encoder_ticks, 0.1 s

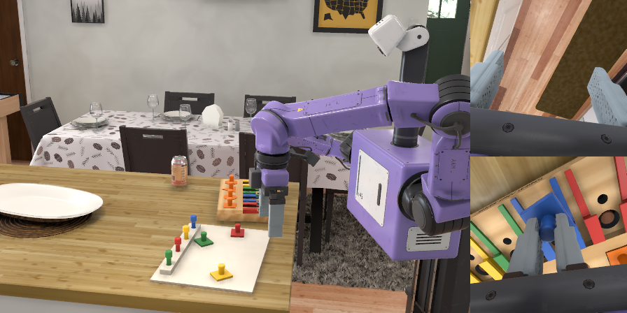R joints 132 124 63 119 -54 -138 74, 293 -544 105, 0 0 -100, 41 91 0, 18. L joints 169 28 22 108 -4 -89 55, 441 225 304, 0 0 -100, 0 100 0, 94. Torso joints 828. Base. Camera 659 1235 757, -13 -95 -29, -99 13 2
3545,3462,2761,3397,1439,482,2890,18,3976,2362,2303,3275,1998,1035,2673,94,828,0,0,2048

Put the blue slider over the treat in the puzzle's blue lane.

3556,3496,2737,3390,1387,505,2927,0,3977,2362,2303,3274,2000,1033,2673,94,826,0,0,2048
